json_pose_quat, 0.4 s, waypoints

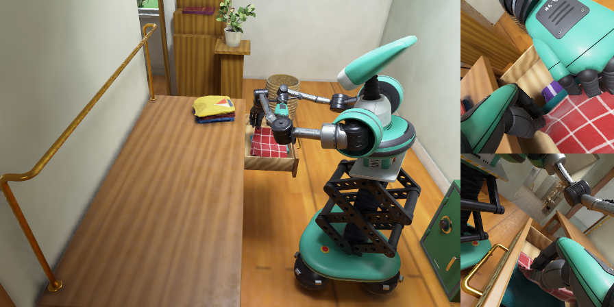R 505 -73 777, -15 27 -95, -46 83 31, 0, tips 14 39 125, 21 53 126, 5 52 127, -13 47 122, -28 49 110. L 626 -10 778, -10 31 -95, -46 83 32, 0, tips 16 -37 125, 21 -51 126, 4 -51 126, -12 -47 122, -27 -49 109. Base. Camera -96 1396 1737, 44 -68 -59, -83 -55 2
{"right": {"position": [0.505, -0.073, 0.777], "rotation": [0.039, 0.248, -0.956, -0.152], "gripper": 0.000, "thumb": [0.014, 0.039, 0.125], "index": [0.021, 0.053, 0.126], "middle": [0.005, 0.052, 0.127], "ring": [-0.013, 0.047, 0.122], "little": [-0.028, 0.049, 0.110]}, "left": {"position": [0.626, -0.010, 0.778], "rotation": [0.010, 0.240, -0.957, -0.164], "gripper": 0.000, "thumb": [0.016, -0.037, 0.125], "index": [0.021, -0.051, 0.126], "middle": [0.004, -0.051, 0.126], "ring": [-0.012, -0.047, 0.122], "little": [-0.027, -0.049, 0.109]}, "base": [0.000, 0.000, 0.000]}

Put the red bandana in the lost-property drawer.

{"right": {"position": [0.521, -0.098, 0.747], "rotation": [0.041, 0.248, -0.954, -0.164], "thumb": [0.018, 0.073, 0.110], "index": [0.020, 0.036, 0.118], "middle": [0.005, 0.040, 0.121], "little": [-0.028, 0.049, 0.109]}, "left": {"position": [0.643, -0.035, 0.748], "rotation": [0.009, 0.239, -0.955, -0.175], "thumb": [0.019, -0.069, 0.110], "index": [0.019, -0.032, 0.118], "middle": [0.005, -0.041, 0.121], "ring": [-0.012, -0.048, 0.122], "little": [-0.028, -0.049, 0.109]}}
